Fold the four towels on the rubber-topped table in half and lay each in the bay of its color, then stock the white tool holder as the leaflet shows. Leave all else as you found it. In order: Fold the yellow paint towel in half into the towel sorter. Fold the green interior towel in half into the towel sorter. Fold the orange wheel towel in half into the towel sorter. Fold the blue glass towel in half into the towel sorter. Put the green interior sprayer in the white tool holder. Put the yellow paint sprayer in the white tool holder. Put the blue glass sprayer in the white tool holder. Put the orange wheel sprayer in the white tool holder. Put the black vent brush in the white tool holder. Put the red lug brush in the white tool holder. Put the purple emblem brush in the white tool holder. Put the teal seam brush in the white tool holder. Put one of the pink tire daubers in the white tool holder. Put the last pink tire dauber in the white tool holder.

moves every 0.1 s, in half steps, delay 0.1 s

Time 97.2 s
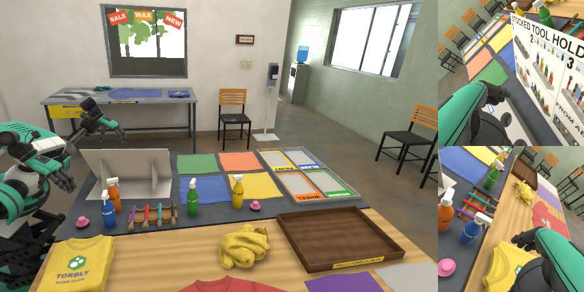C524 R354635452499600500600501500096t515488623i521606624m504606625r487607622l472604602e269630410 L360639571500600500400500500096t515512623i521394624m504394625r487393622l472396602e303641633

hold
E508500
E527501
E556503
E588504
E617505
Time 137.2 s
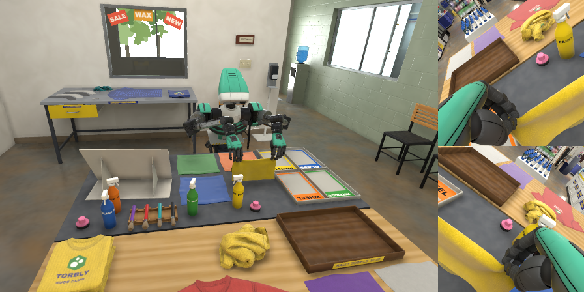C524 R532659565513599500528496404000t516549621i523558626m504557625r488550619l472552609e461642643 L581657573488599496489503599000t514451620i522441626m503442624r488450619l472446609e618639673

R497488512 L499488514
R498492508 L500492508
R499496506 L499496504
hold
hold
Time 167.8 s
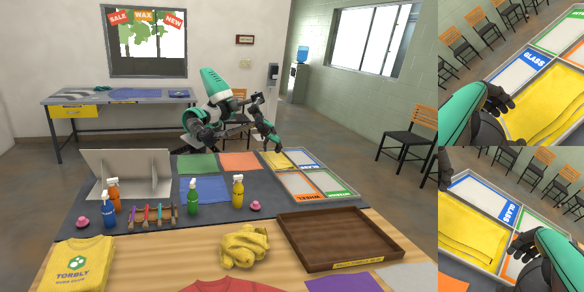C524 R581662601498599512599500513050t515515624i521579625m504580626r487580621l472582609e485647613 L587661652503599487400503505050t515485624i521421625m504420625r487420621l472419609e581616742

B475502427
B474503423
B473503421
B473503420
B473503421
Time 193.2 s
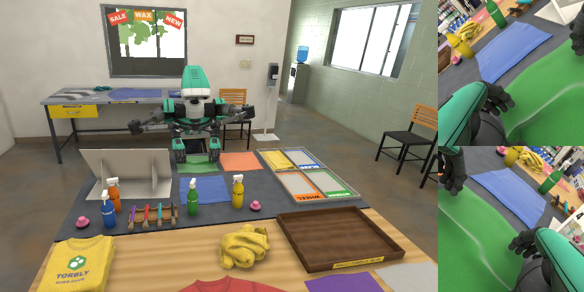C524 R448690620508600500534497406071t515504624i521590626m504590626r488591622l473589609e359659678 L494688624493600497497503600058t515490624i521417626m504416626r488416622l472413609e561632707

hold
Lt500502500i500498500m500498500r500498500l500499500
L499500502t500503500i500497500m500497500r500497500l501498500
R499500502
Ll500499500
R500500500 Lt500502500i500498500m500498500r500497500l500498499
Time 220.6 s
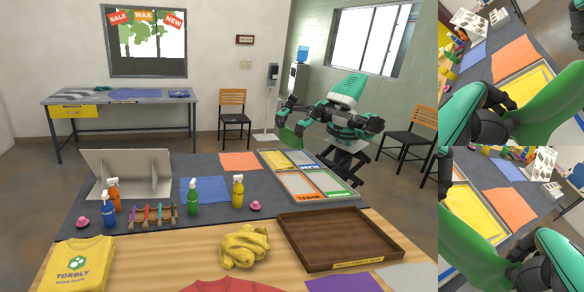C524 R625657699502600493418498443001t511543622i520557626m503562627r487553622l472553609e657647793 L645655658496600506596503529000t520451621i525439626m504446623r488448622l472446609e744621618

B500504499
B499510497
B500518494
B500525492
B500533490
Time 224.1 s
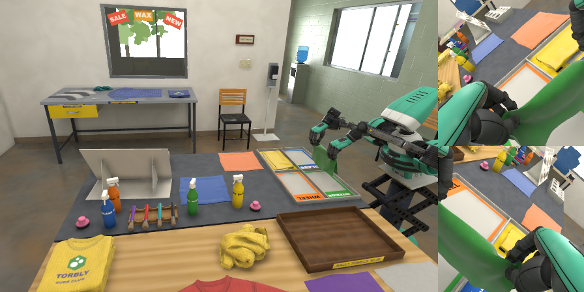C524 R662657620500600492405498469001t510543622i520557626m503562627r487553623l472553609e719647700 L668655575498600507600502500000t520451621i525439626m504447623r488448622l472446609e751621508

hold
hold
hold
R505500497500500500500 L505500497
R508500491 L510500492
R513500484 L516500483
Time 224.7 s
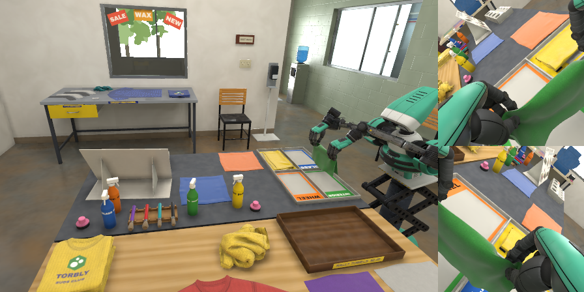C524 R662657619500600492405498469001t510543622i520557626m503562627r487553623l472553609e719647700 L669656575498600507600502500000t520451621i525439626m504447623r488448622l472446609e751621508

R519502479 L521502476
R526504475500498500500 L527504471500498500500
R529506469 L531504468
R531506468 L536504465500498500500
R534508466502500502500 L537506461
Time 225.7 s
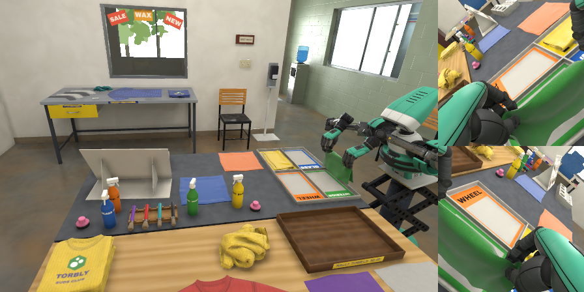C524 R676661602500600492406497467001t511543622i520557626m503562627r487553623l472553609e715648692 L684659557496600507600504502000t520451621i525439626m504447623r488448622l472446609e768626493

R523512478 L526512473
R518512483502498500500e497498493 L521510480
R512512490 L513512486
R507514497 L508514493
R502518502 L502518498
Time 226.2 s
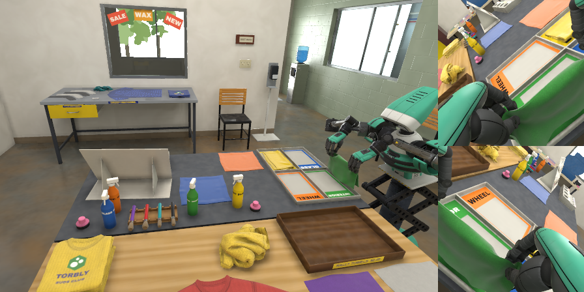C524 R681664597499600492406497466001t511543622i520557626m503562627r487553623l472553609e714648688 L689662552496600506600504503000t520451621i525439626m504447623r488448622l472446609e775629489

R499522504 L502522498500500498500
R500524502500502498500 L502524498
R502526502 L502526498500500498500
R502526502500500498500 L500526498501500496500
R499524504501500496500 L500522498
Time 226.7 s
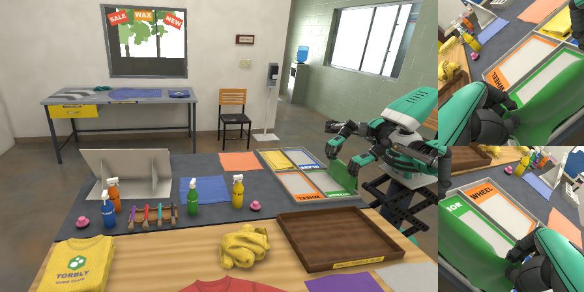C524 R682670597501600492406498466001t511543622i520557626m503562627r487553623l472553609e715651689 L690669552497600507600502502000t520451621i525439626m504447623r488448622l472446609e776631488

R497520504503502496500 L500520500501500496500
R496516501503502496500 L498516498501498494500
R494512501503500495500 L495512497501498494500
R488510499502500492500 L489510496501500494500
R484508499502502492500 L487510495502500492500
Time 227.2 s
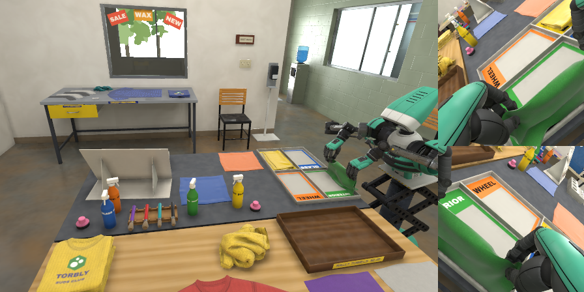C524 R681675597505600494406503466001t511543622i520557626m503562627r487553623l472553609e715653689 L689673552502600508600498503000t520452621i525439626m504447623r488448622l472446609e774633488

R484508499504502493500 L485508495502500490500e484488507
R484508499504500493500 L483508494500500490500e481490510
R482508498502500492500t510537477 L481508494500500492500
R480510498502500490500 L482510496502500492500
R480510498504500491500 L481510494502500490500
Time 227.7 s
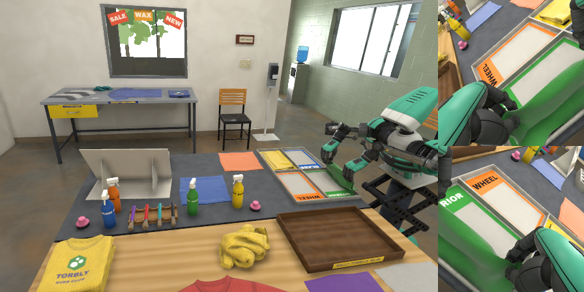C524 R677677596513599495406510466001t511543622i520557626m503561627r487553623l472553609e714654686 L685676551510599509599490503000t520452621i525439626m504447623r488448622l472446609e770631490

R478510497504500491500 L479510494502500490500
R478508497502502490500 L479510494502500490500
R480510498502502492500 L481510494502500490500
R480512498504500493500 L481512494502500490500
R480514498504500491500 L481512494502500490500
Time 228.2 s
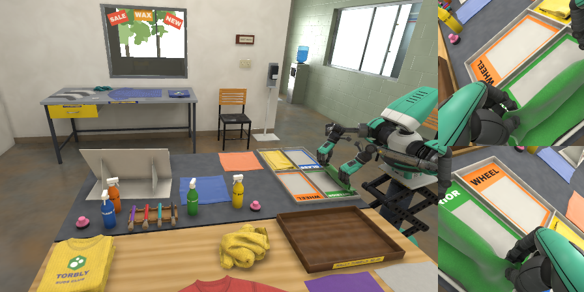C524 R671680595521598497408519467001t511543622i520557626m503561627r487553623l472553609e713654682 L680678550519598511598481502000t520452621i525439626m504447623r488448622l472446609e764632493

R480514498502500490500 L481514494502500490500
R478514497502500490500 L481516494502500490500
R480514498504500491500 L481516494502500490500
R484514499504502493500 L483512494500498492500
R488510499503502495500 L489510496499500494500
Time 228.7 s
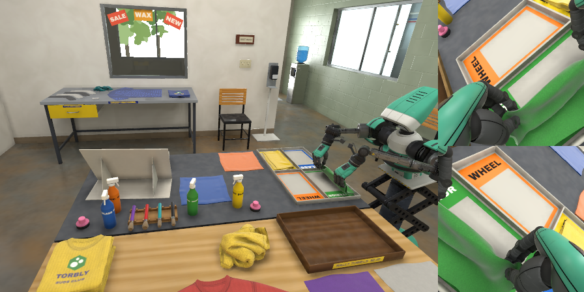C524 R667684595530595499410528467001t511543622i520557626m503561627r487553622l472553609e712655677 L675682549528595513596472502000t520452621i525439626m504447623r488448622l472446609e758633497

R489506502501500496500 L493508496501500496500
R493502503500500498500
hold
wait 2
R498500502 L496500497
R496504501502500498500 L495504497500500498500
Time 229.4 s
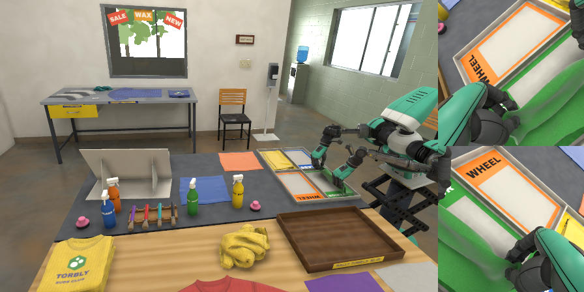C524 R665685594533595499411530467001t511543622i520557626m503561627r487553622l472553609e711655675 L674684549530595513595470502000t520452621i525439626m504447623r488448622l472446609e756634499

R492508500503500496500 L491506496501500496500
R487510501503502495500 L487510493499500494500
R484510501501502494500 L485512495499500494500
R484512501501500494500 L485512495501500494500e485498513
R484512501503500495500e499492485 L485512493501500494500
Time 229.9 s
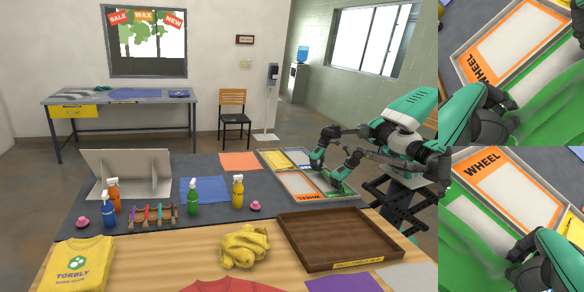C524 R663687594536593499412534468001t511543622i520557626m503561627r487553622l472553609e711655672 L671686548533593513594466501000t520452621i525439626m504447623r488448622l472446609e753634501

R485510501503500495500 L487510493501500494500
R487508501 L489510494
R488510499503500496500 L489510494499498496500
R487510501503502496500 L489508496499498496500
R487510501503502496500 L489508496499500496500
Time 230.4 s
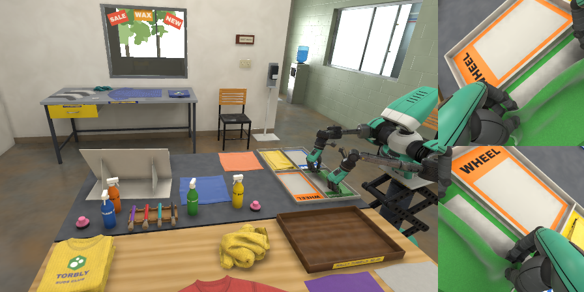C524 R659690593540592500413538468001t511543622i520557626m503561627r487553622l472553609e711654668 L668688548537592514592462501000t520452621i525439626m504447623r488448622l472446609e750635505

R489510502503500496500 L491508494501500496500
R491506502503500496500 L493508496501500496500
R493504503 L495506497
R493504503 L497502495
L498500498
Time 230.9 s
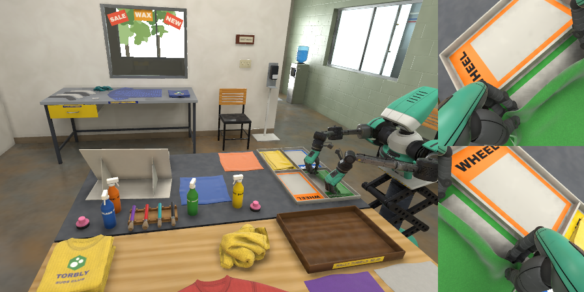C524 R657692593543590501415541468001t511543622i520557625m503561626r487553622l472553609e710654665 L665691547541590515591459501000t520452621i525439626m504447623r488448622l472446609e747636507

hold
R499500504
hold
Rt510537478r501499499 L501500496500500498500i494526488
R499500504500500498500t508529485i499481492m501487494r501500499l500502500 Lt499478487i495522491m501505498r500499500l500499500
R497500504t506509497i500493497m501493497r500504499l500505500 L498500498t497497499i495511497m500499501r500495500l500496500
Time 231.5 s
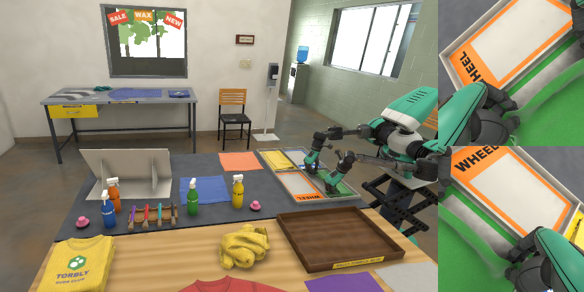C524 R657692593543590501415541468001t511542623i520557625m503561626r487553622l472553609e710654664 L665691547541590515591458501000t520452621i525439626m504447623r488448622l472446609e747636508

R495500503t505494502i502502500m501498499r500507500l500506500 L496498497t495512503i496503499m500494502r500492500l500494500
R493498503t506493502i503501500m501497499r500506500l500506500 L496498497t495513503m500494502r500494500l500495500
R494498501t504490501i502504500m500501499r500506500l500507500 L495498497t494517502i498501498m500491502r500494500l500494500
R494498499t502494500i502502499m500500499r500502500l500503500 L494498499t496511501i498500499m500496501r500498500l500497500
R494498499t500493500i501506500m500505500r500505500l500505500 L494498499t499507500i499495500m500495500r500495500l500494500
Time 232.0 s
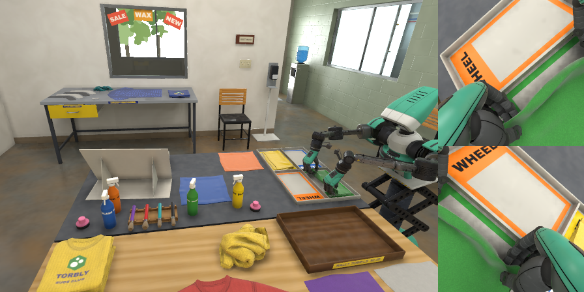C524 R655692593544590501415542468012t516533625i521560625m504560625r487561622l472563609e710653663 L664691546541590515591458501013t515468624i521440625m504439626r488439622l472438609e746636508

R494498499500500498500t499499500i500502500m500502500r500502500l500502500 L492498500500498498500t501501500m500498500r500497500l500497500
R492496498t499496500i499505500m500506500r500505500l500506500 L492498500t501502500i501494501m500496500r500495500l500495500
R492496498t499499500i499502500m500503500r500503500l500503500 L492498498t501501500i501497500
R493496496t500495500i499505500m500506500r500506500l500505500 L493498496t500504500i501495500m500495500r500495500l500495500
R493496496t500498500i500502500m500502500r500502500l500502500 L492496498t500502500i500498500m500498500r500498500l500498500
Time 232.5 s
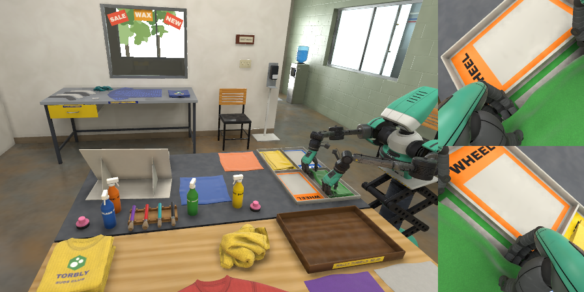C524 R653692593545589501415543468023t515528624i521566625m504566625r487566622l472568609e710652661 L662690546542589515590457502024t515472624i521434625m504434626r488433622l472431609e744637511

R492496498t500496500i500504500m500504500r500504500l500504500 L492496498t500504500i500496500m500495500r500496500l500497500
R490498500t500498500i500502500r500502500l500502500 L490496498t500502500i500498500r500498500
R490496498t500497500i500503500m500506500r500504500l500503500 L490494498t500503500i500497500m500493500r500496500l500497500
R488494498m500507501r500504500 L488492498m500493501r500496500
R486490497500500502500t500497500i500503500m500510501r500504500l500503500 L486490497500500502500t500503500i500497500m500490501r500494500l500497500
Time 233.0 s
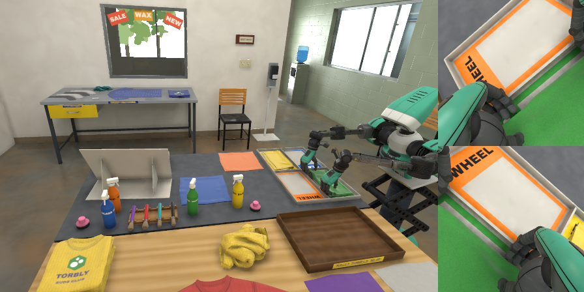C524 R651690592545589501415543468030t515523624i521571625m504567624r487571621l472573609e710651658 L660689546542590515590457502031t515477624i521429625m504432624r488429622l472427609e743637513

R488486498i500502500r500502500 L488488498i500498500r500498500
R490482498499500504500t500496500i500503500m500507500r500503500l500503500 L490482498499500504500t500504500i500497500m500491500r500498500l500497500
R492478498499500506500m500502500 L492476498498500508500m500494500r500499500
R496474499498500508500t500496500i500504500r500503500l500504500 L494474499498500508500t500504500i500497500m500499500r500497500l500496500
R498472500498500510500t500497500r500503500 L498474500496500507500t500503500i500497500r500497500l501496500
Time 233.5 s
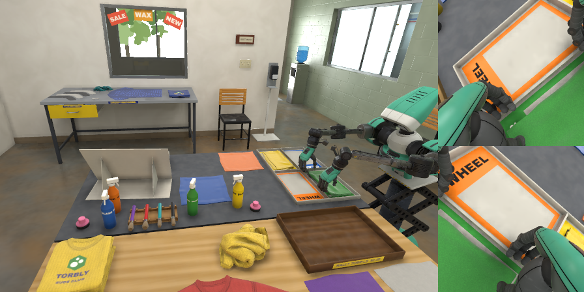C524 R648686592541591501414540468042t515519624i521574625m504578625r487576621l472577609e710648656 L657684545538591514592461502044t515481624i521425625m504420625r488425622l472423609e742635514

R502470500498500512500t500496500i500504500m500501500r500504500l500504500 L502470500496500509500t500504500i500496500m500501500r500496500l501496500
R507468504497500514500r500502500 L507468504497502514500
R513464507497500516500t500496500i500504500m500504500r500504500l501504500 L513464505497500516500t501504500i500496500m500498500r500496500l500497500e528476473
R516460510496500518500t500498500i500502500m500502500r500502500l501502500e497492544 L517458508496500518500i500498500r500498500
R520456510496500520500t500496500i500504500m500504500r500504500l500504500 L520456510496500520500t500504500i500496500m500496500r500496500l500496500
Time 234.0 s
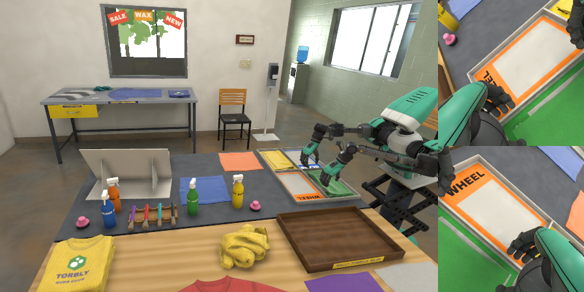C524 R649677592529596499409527468051t514514624i521580625m504580625r487581621l472583609e710647663 L658676546527596512596472503052t515486624i521420625m504420625r488419622l473417610e746631509

R522456511496500520500t501498500i500502500m500502500r500502500l500501500 L522458511495500522500t500502500i500498500m500498500r500498500l500498500
R522458511494500519500t501495500i500505500m500505500r500505500l500504500 L522460511495500522500t500504500i500496500m500496500r500495500l500496500
R522462511494500519500t500498500i500502500m500502500r500502500l500501500 L522460511496500520500t500502500i500498500m500498500r500498500l500498500
R520466510496500518500t500495500i500505500m500505500r500505500l500503500 L521466508496500518500t500505500i500495500m500495500r500495500l500496499
R518470510497498516500t500497500i500502500m500502500r500502500 L519472508497502514500t500502500i500498500m500498500r500498500l500499500
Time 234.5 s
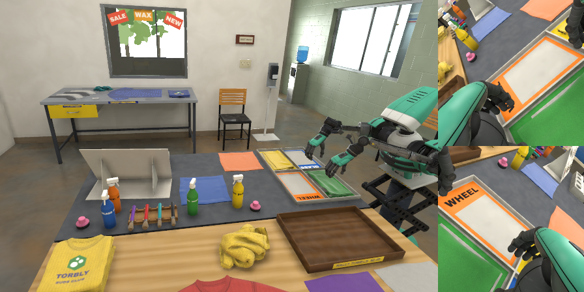C524 R654667595510599495406508467060t515509624i521585625m504585625r487585621l472587610e711646675 L663665548508599508600492504060t515491624i521415625m504415625r488415622l472412610e756627501

R513478507498498510500t500495500i500505500m500505500r500505500l500504499 L513478505498502510500t500505500i500495500m500495500r500495500l500496499
R509488504499500506500t500496500l500503499 L507486504499500506500
R504494501 L504494503
L502498502
R500498500 L500498500500500500500
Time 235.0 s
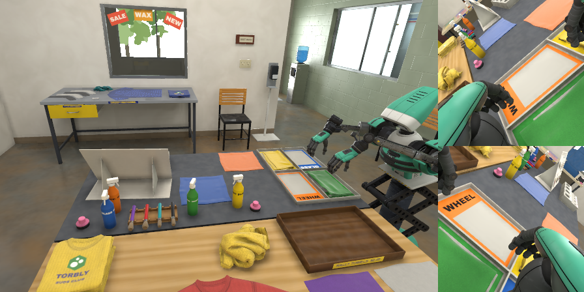C524 R656663596503600494406501467071t515504625i521590625m504590625r487591622l472592608e712646679 L665661549501600507600499503071t515496624i521410626m504410625r487409622l472408608e759626498

hold
hold
B500496501
B500490504
B499482507
B499475509
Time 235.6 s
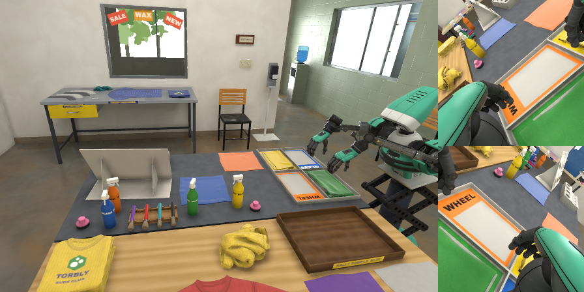C524 R656662596503600494406501466072t515504625i521590625m504590625r487591622l472592608e711645681 L665661550501600507600499504071t515496624i521410626m504410625r487409622l472408608e760626500

B499468512
B499461515
B499455517
B500450519
B500445520
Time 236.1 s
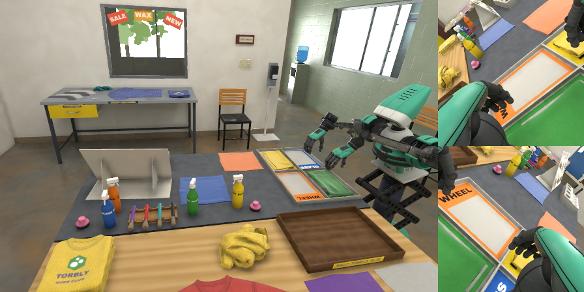C524 R654662607503600494408501461072t515504625i521590625m504590625r487591622l472592608e705645694 L666661561500600507600499509071t515496624i521410626m504410625r487409622l472408608e763626516

L499500502 B499440522
B499436524
B499433525
B499432525
B499431526
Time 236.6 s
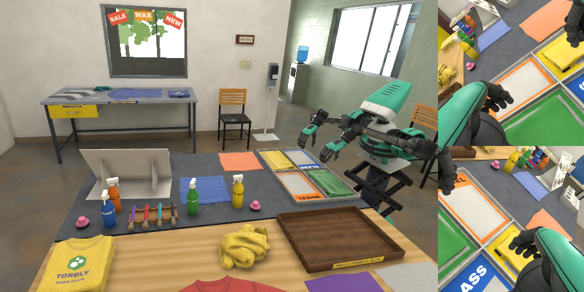C524 R650662626504600495411501454072t515504625i521590625m504590625r487591622l472592608e693645717 L665661581500600507599499517071t515496624i521410626m504410625r487409622l472408608e765626544

R500500500 B499430526
B499430526
B500432526
B500434525
B499437523
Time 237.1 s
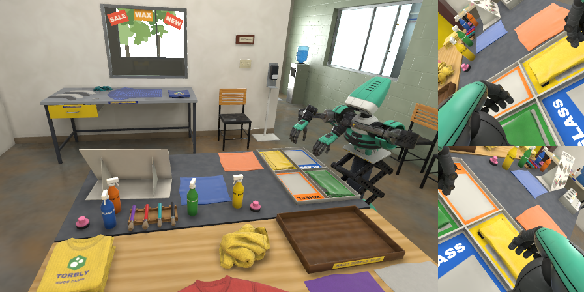C524 R642662648504600495416501445072t515504625i521590625m504590625r487591622l472592608e676645741 L662661604499600507596499527071t515496624i521410626m504410625r487409622l472408608e765626577

B499440522
B499444521
B499450519
B499456516
B499461514
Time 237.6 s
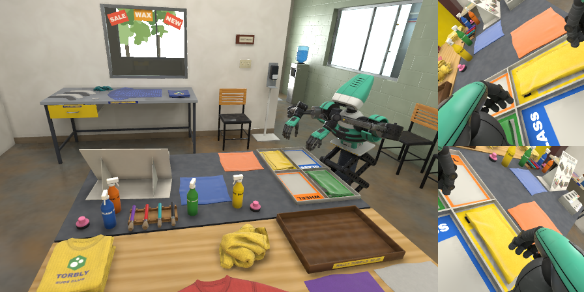C524 R634663665505600495421501439072t515504625i521590625m504590625r487591622l472592608e661645760 L657661623499600507594499534071t515496624i521410626m504410625r487409622l472408608e763626604

B499468512
B499475510
B500482507
B500490504
B500496502
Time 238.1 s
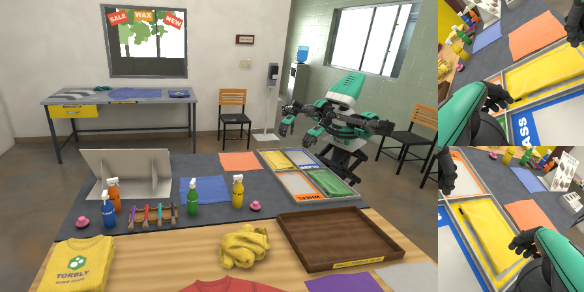C524 R630662673505600495424501435072t515504625i521590625m504590625r487591622l472592608e652645770 L655661632498600506592499538071t515496624i521410626m504410625r487409622l472408608e761626617

B501495504
B502488510
B503480516
B505473521
B506467527
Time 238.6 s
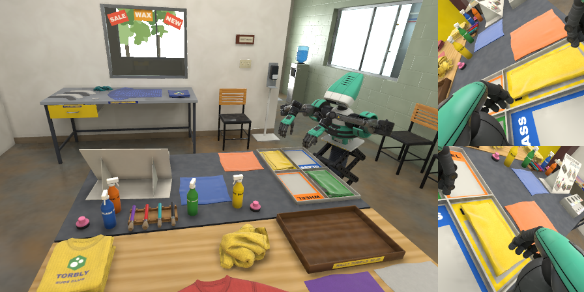C524 R629663672505600496426501433072t515504625i521590625m504590625r487591622l472592608e648645771 L655661632498600507591499541071t515496624i521410626m504410625r487409622l472408608e761626622

B507460533
B509454538
B511449543
B511444547
B512439550
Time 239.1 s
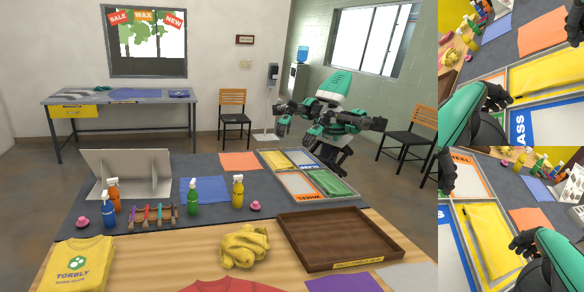C524 R624662671506600496435501424072t515504625i521590625m504590625r487591622l472592608e630645771 L655661635497600506585499553071t515496624i521410626m504410625r487409622l472408608e761626638

B513436553
B514433555
B515431557
B515430558
B515430558
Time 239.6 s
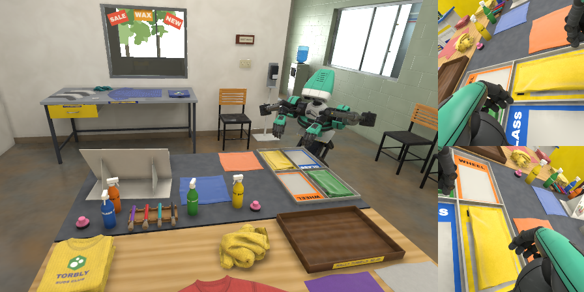C524 R616662669506600498452501413072t515504625i521590625m504590625r487591622l472592608e602645767 L653661639496600506573499569071t515496624i521410626m504410625r487409622l472408608e758626664

B515430558
B515430557
B514432556
B513435554
B512439550
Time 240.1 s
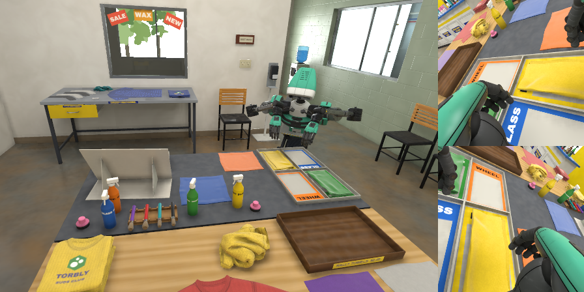C524 R608662664507600499472501404072t515504625i521590625m504590625r487591622l472592608e573645757 L651661643495600505556499583071t515496624i521410626m504410625r487409622l472408608e748626689

B512443547
B511447544
B509452539
B508458534
B507465529
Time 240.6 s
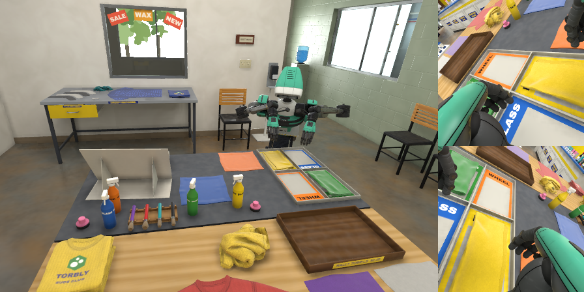C524 R603663659507600500489501401072t515504625i521590625m504590625r487591622l472592608e553645745 L649661646494600504541499591071t515496624i521410626m504410625r487409622l472408608e736626708

B505472524
B503478518
B502485512
B501493506
B501496502
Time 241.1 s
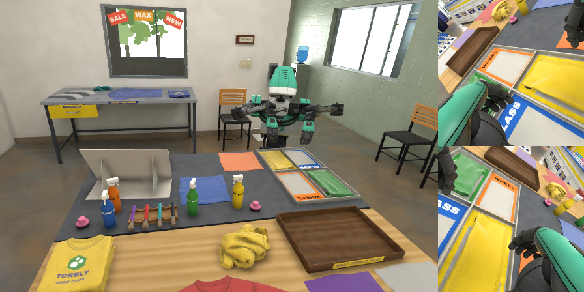C524 R601663656507600501497501400072t515504625i521590625m504590625r487591622l472592608e544645738 L648661647494600503534499594071t515496624i521410626m504410625r487409622l472408608e730626716

B502492503
B503484507
B504476510
B506468513
B508461516
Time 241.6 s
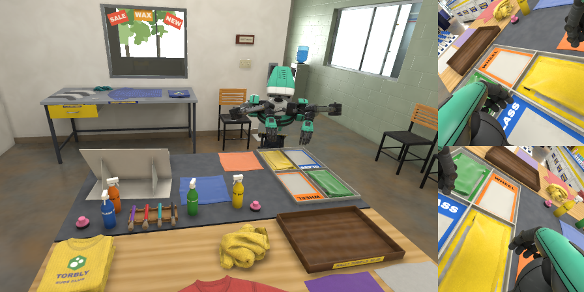C524 R598663655506600501499501400072t515504625i521590625m504590625r487591622l472592608e538645736 L645661647494600503531499595071t515496624i521410626m504410625r487409622l472408608e725626718

B509455519
B510449522
B511444524
B512439526
B513435527
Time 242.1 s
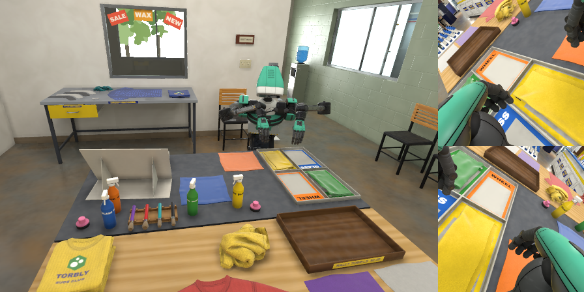C524 R583662652506600501506501400072t515504625i521590625m504590625r487591622l472592608e518645728 L631661648493600503524499597071t515496624i521410626m504410625r487409622l472408608e705626724

B514433529
B515431530
B515430530
B514430529
B514432529
